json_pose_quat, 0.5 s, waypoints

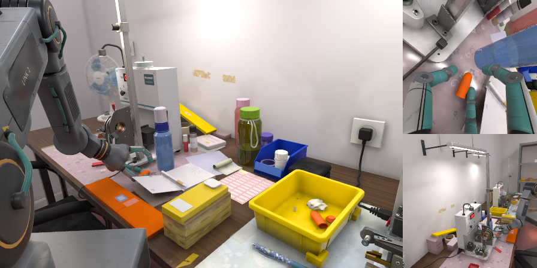R 78 607 25, 60 48 -64, 78 -54 32, 52, tips 0 -34 147, 30 17 147, -27 19 146. Camera 292 -183 406, -1 95 -32, 100 0 -5
{"arm": {"position": [0.078, 0.607, 0.025], "rotation": [0.050, -0.770, -0.478, -0.420], "gripper": 0.052, "thumb": [0.000, -0.034, 0.147], "index": [0.030, 0.017, 0.147], "middle": [-0.027, 0.019, 0.146]}}

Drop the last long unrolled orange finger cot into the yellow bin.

{"arm": {"position": [0.078, 0.607, 0.018], "gripper": 0.025, "thumb": [0.000, -0.019, 0.147], "index": [0.017, 0.010, 0.147], "middle": [-0.016, 0.009, 0.147]}}
